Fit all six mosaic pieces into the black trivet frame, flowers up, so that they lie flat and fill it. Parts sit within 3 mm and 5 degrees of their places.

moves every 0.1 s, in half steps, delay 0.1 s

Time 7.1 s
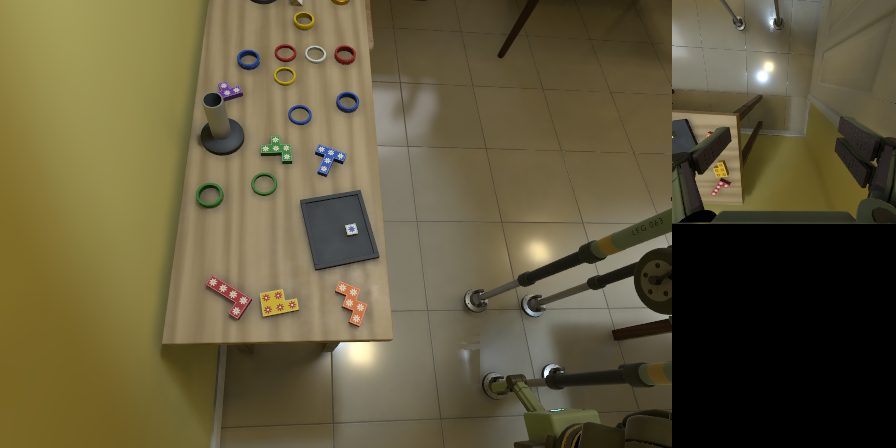C566 R570639235500600500509500400120e650610210

hold
B501499500
B504495500
B507489500
B511482500
B515477500
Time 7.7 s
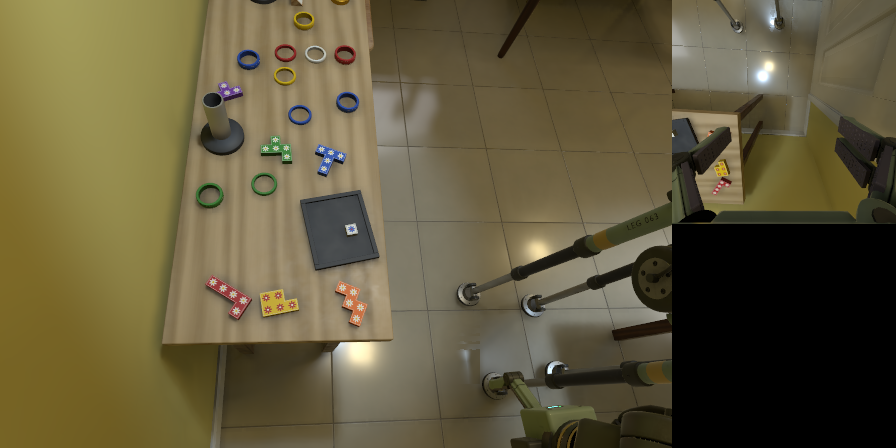C566 R569639235500600500509500400120e649610211

B518472500
B521468500
B523464500
B526461500
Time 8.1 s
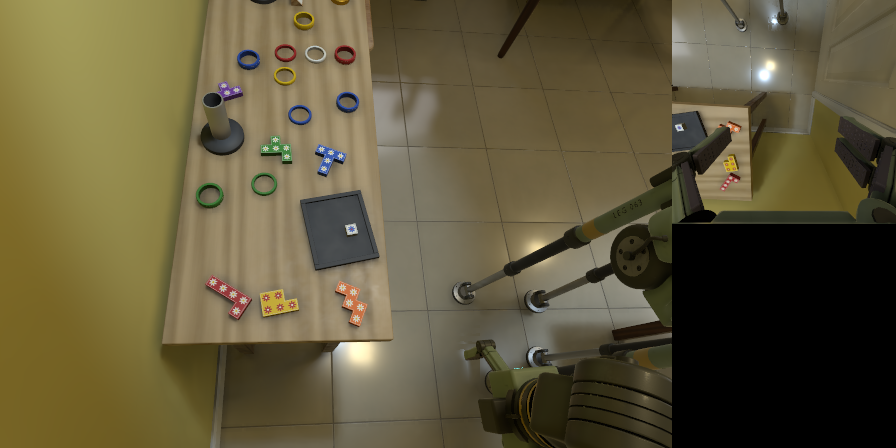C566 R560639247500600500509500400120e641610222

B527459500
B528457500
B529455500
B529455500
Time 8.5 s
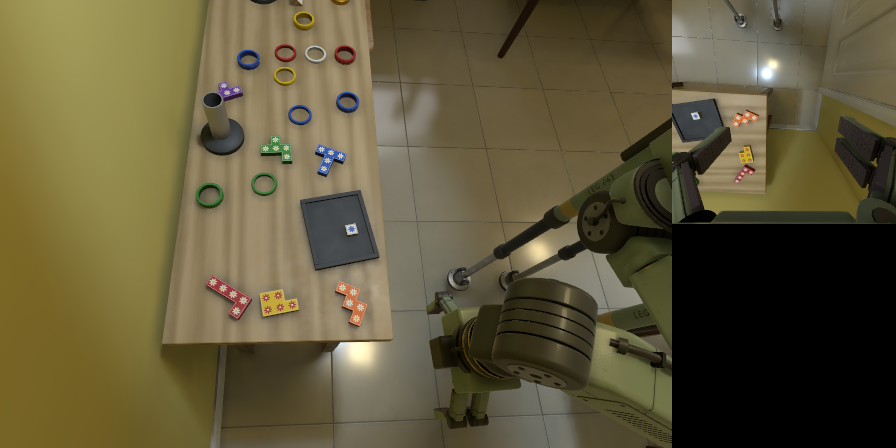C566 R548639262500600500509500400120e628610238

B529456500
B528457500
B527460500
B524463500
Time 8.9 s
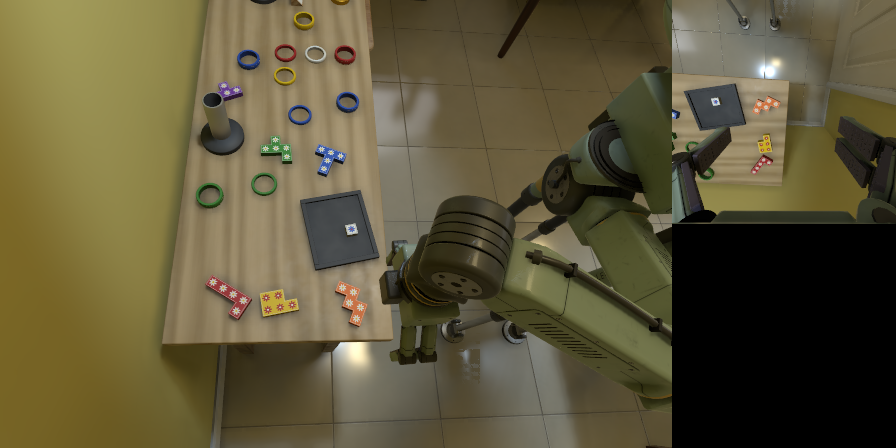C566 R534639280500600500509500400120e615610255

B523466500
B520470500
B517474500
B513479500
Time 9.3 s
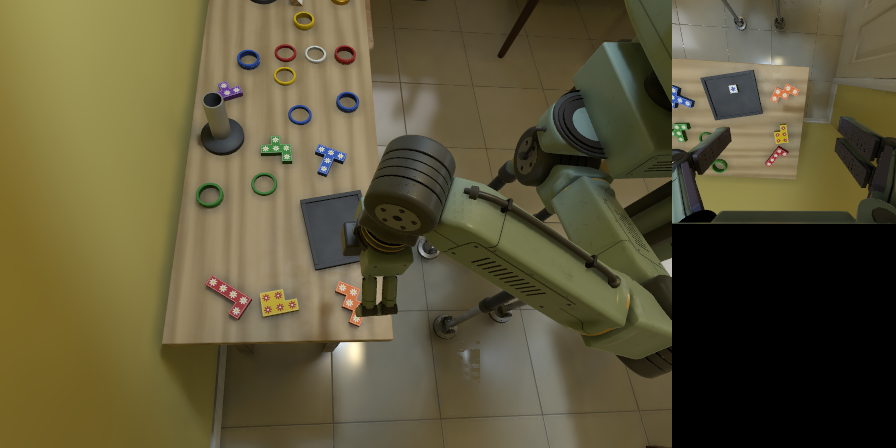C566 R523639294500600500509500400120e604610268

B510485500
B506490500
hold
hold
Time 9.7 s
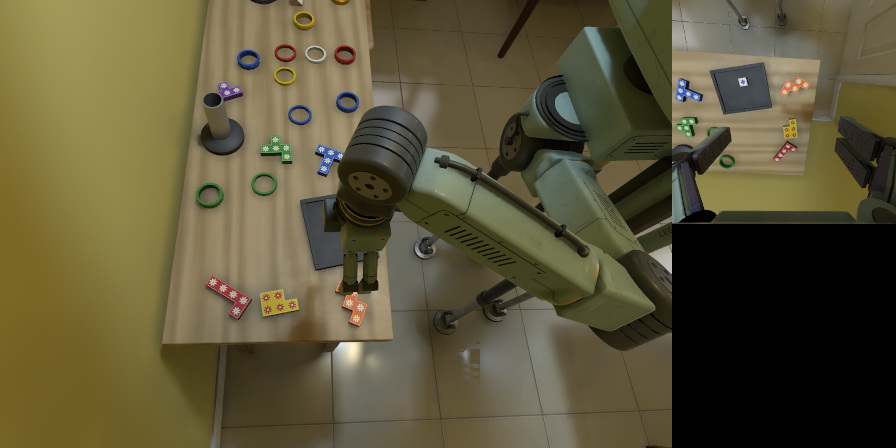C566 R519639300500600500509500400120e599610275

hold
hold
hold
hold
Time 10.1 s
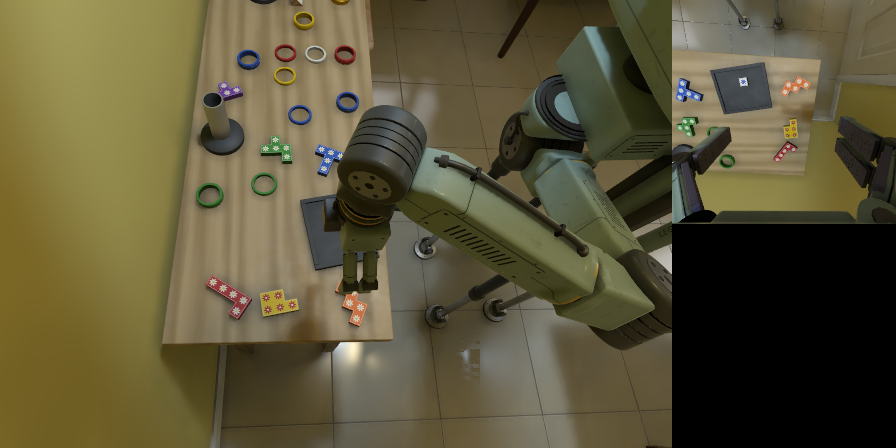C566 R519639300500600500509500400120e599610275

hold
R492506499500502500460
R479514499500506500460
R459526497500510500460
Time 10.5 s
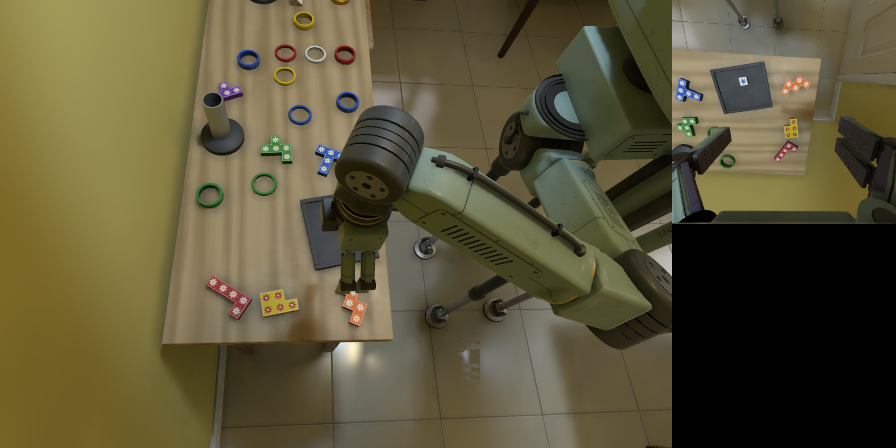C566 R517640300500600500507500400120e599610275

R441536496500514500500
R425548496500520500500e438522506
R415558497498526501460e432528508
R414562495498530501460e429534511
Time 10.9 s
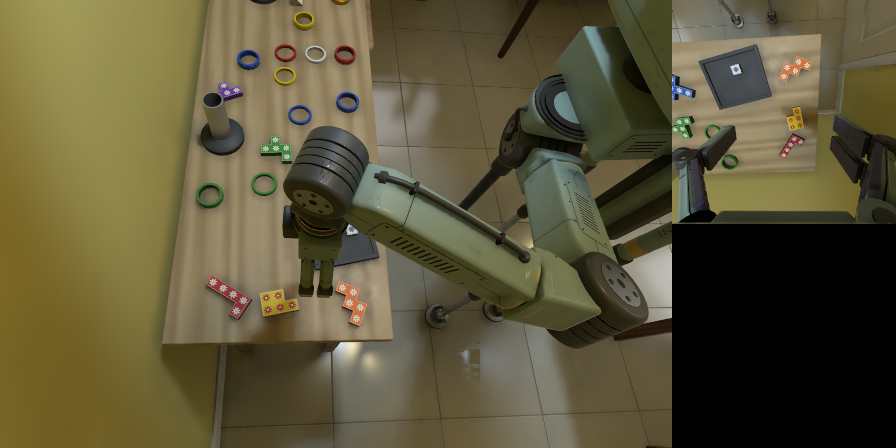C566 R505648299501600500495501400108e588614276

R411562495500534503460e429536514
R413564493500536503460e431536517
R411564495500538503460e428536522
R414564495498532501463e430534528
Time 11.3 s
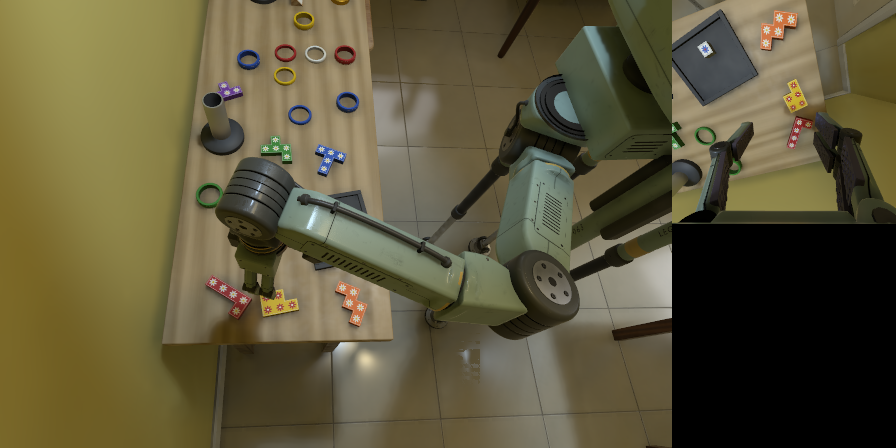C566 R486661298501600501471501404072e573622278

R412564496498528501500e430534534
R421564494498522501500e440532533
R437562495500516503500
R458562495498510504500
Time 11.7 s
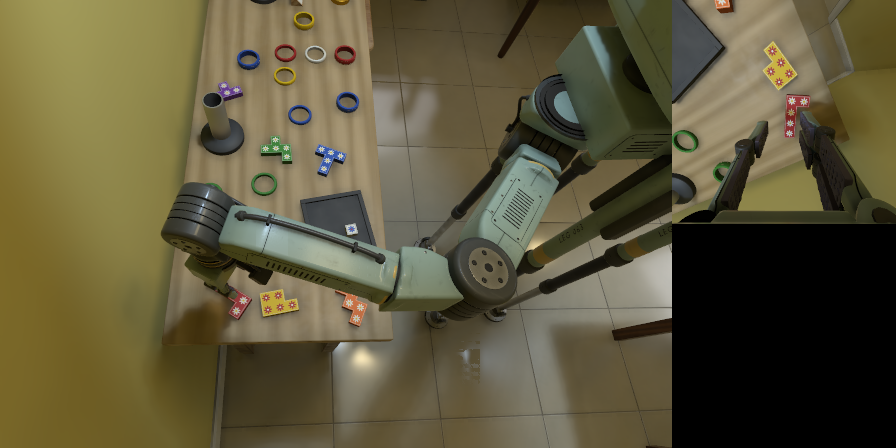C566 R470675297501600501454501411039e558629285

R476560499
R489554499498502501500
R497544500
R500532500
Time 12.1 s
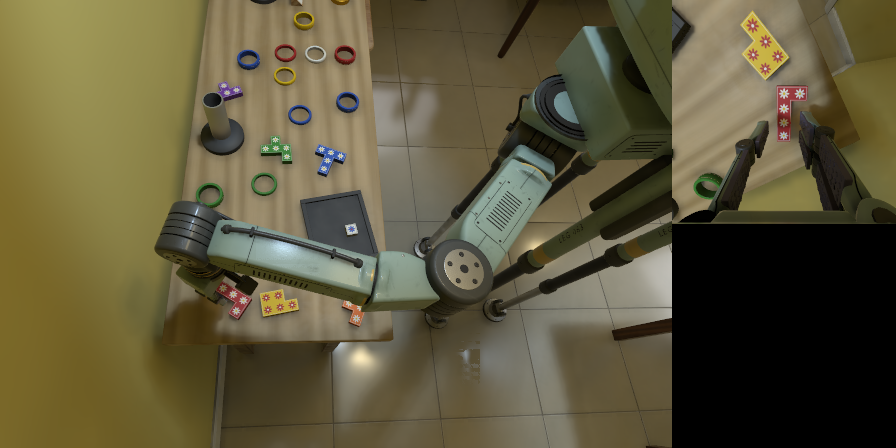C566 R465686297501600500451500413039e554635287

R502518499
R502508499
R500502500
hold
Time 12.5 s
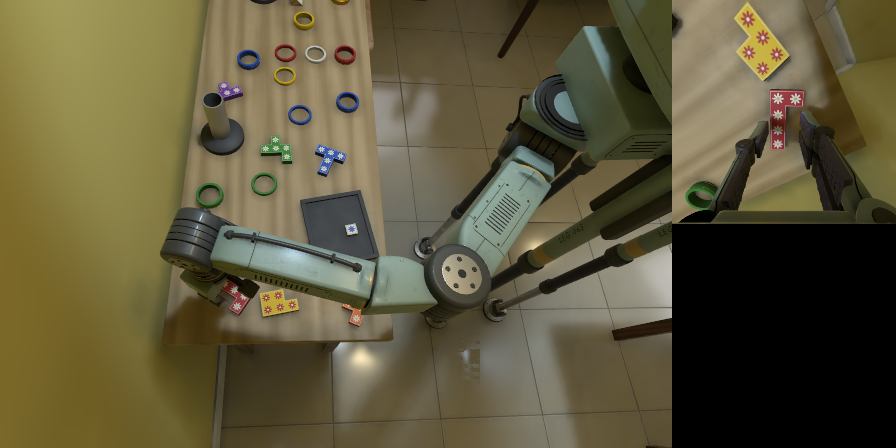C566 R465690296500600500451500413039e554638286

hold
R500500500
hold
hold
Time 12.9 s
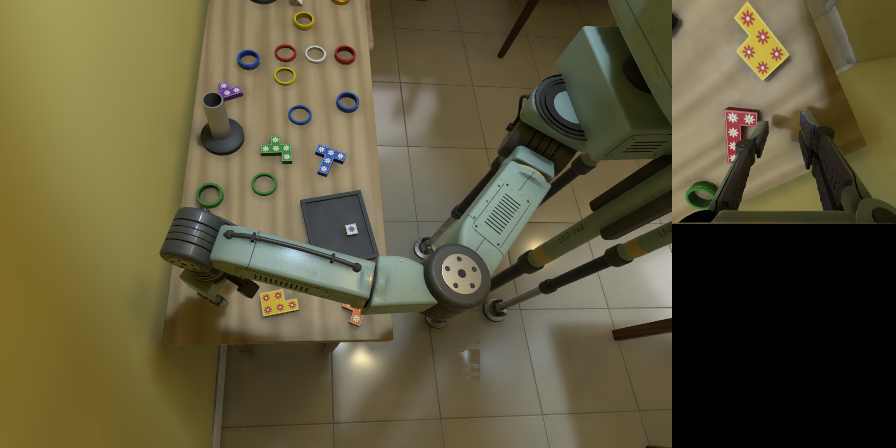C566 R465690296500600500451500413039e554638287

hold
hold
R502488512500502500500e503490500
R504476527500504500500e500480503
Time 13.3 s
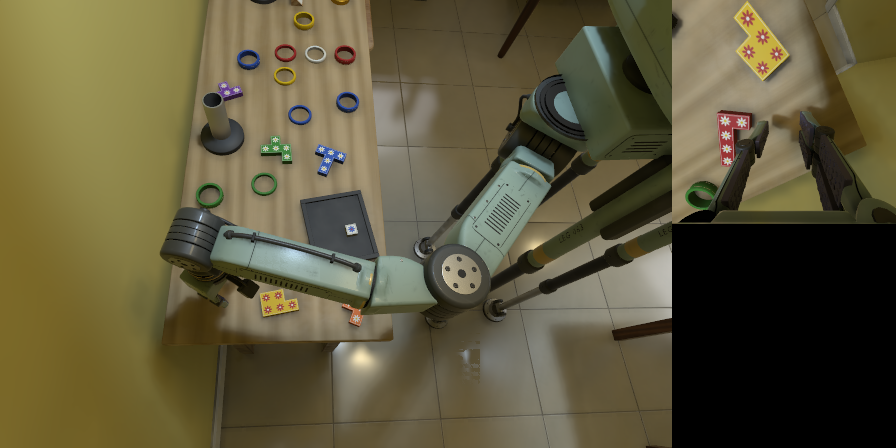C566 R465690297500600500451500413039e554638287

R507472553500506500500e497480505
R509482575500508500500e497490505
R511500586500510500500e492500506
R511518584500510500500e492506506
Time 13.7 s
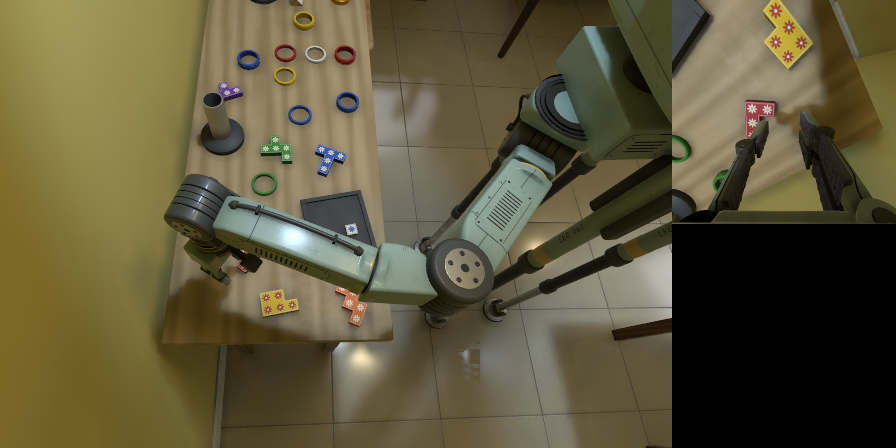C566 R467685309500600500447500415039e554635287

R509526562502508499500
R505522542
R502510519
hold
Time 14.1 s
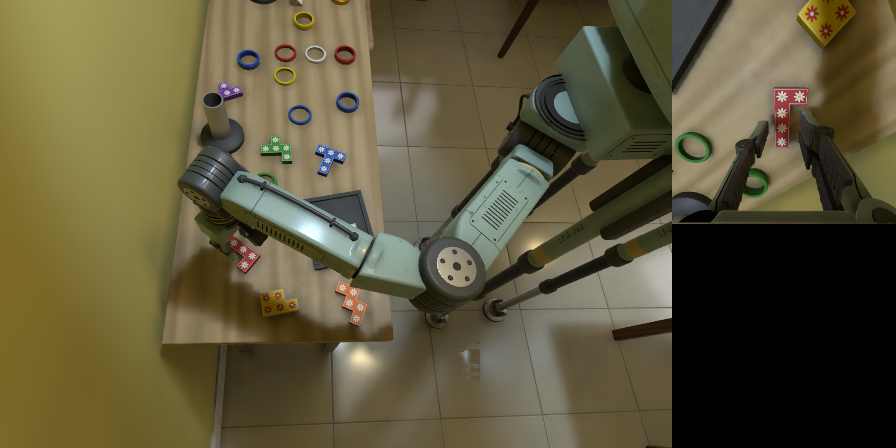C566 R468690320500600500443500418039e552637288

R500500500
hold
R500502500
R500512500
R500522500
R499530498
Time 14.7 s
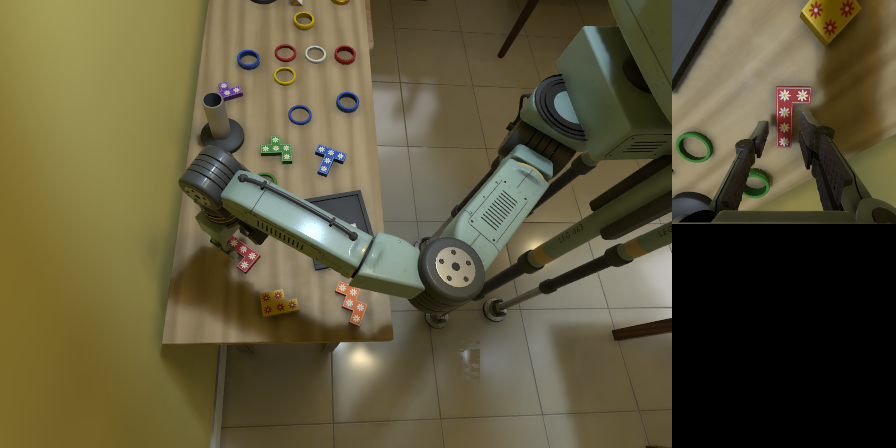C566 R468690321500600500443500418039e552637288

R500530500500500500473
R500520500
R500510500
hold
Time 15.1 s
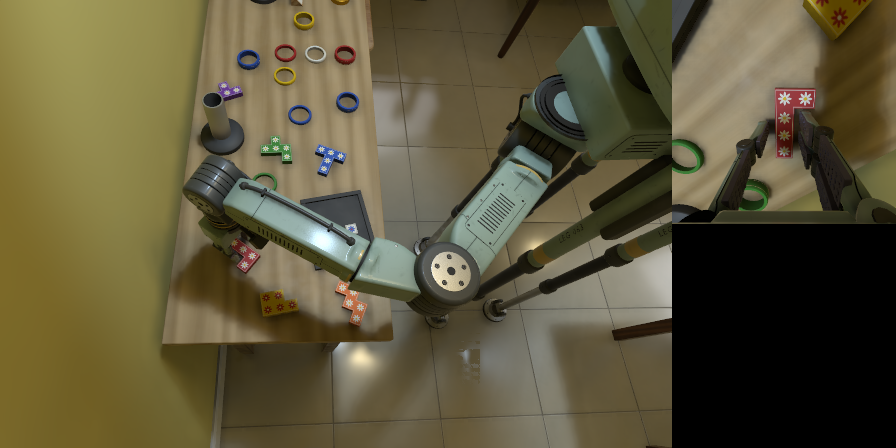C566 R468696321501600500443500418035e552641288

hold
hold
hold
hold
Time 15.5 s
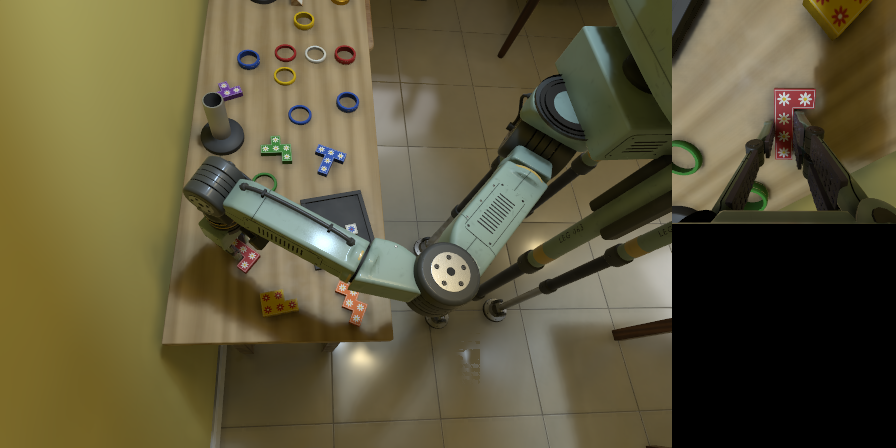C566 R468696321500600500443500418023e552641288

R500494500
R500484500500502500500
R503470500500506500500
R507460499500512500500e504474499
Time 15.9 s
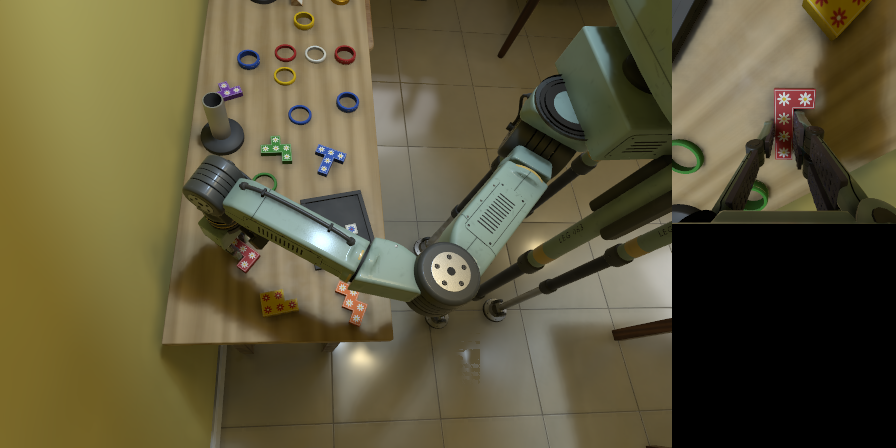C566 R468695321500600500442500418022e552640288

R517454499500530500500
R529456497500550500500
R542468497500566500500
R553480496500574500500e539496471
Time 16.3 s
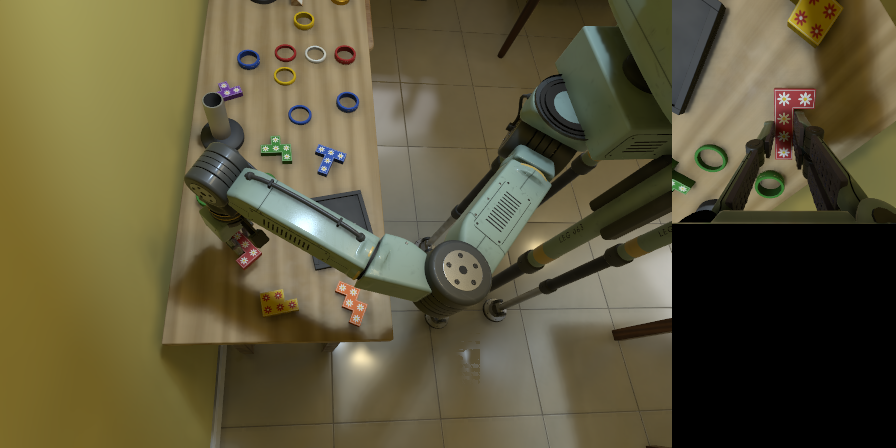C566 R471687321500600500427500432022e554636287

R566490496500578500500e548498467
R573496495500578497500e552502466
R577500494500580497500e555508466
R577500494500580497500e556512468
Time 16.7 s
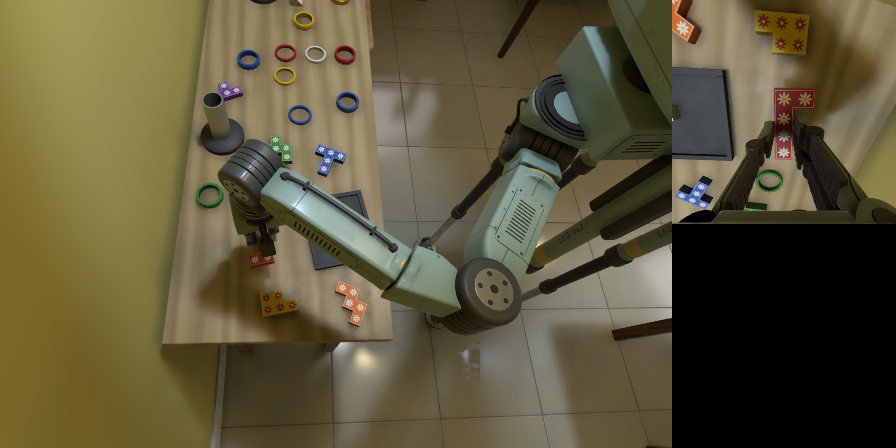C566 R484684320500600500402499479022e564636280

R577500494500580500500e562512468
R577502494500578497500e561512471
R577506494500578497500e564502474
R576508495500580497500e566488477
